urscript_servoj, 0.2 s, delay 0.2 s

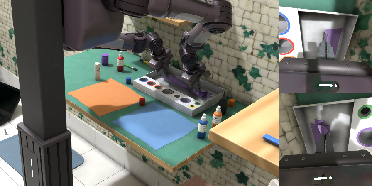R joints 75 21 -118 73 -36 -27 49, 598 -114 60, 47 0 -88, -88 0 -47, 2. L joints 17 4 -32 73 4 -61 -62, 598 75 59, 47 0 -88, 88 -1 47, 2. Torso joints 890. Base. Camera -694 -990 852, 64 61 -48, 71 -71 5
servoj([1.3030, 0.3743, -2.0570, 1.2719, -0.6197, -0.4644, 0.8503]) # right
rq_move(250) # right
servoj([0.3048, 0.0774, -0.5506, 1.2724, 0.0725, -1.0666, -1.0865]) # left
rq_move(250) # left
set_torso([0.890])
set_base([0.000, 0.000, 0.0000])

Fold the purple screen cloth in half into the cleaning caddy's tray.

servoj([1.2436, 0.3157, -2.0305, 1.1436, -0.6955, -0.3461, 0.8350]) # right
rq_move(253) # right
servoj([0.3175, 0.0264, -0.4886, 1.1654, 0.0008, -1.1050, -1.0892]) # left
rq_move(253) # left
set_base([0.000, 0.000, -0.0002])
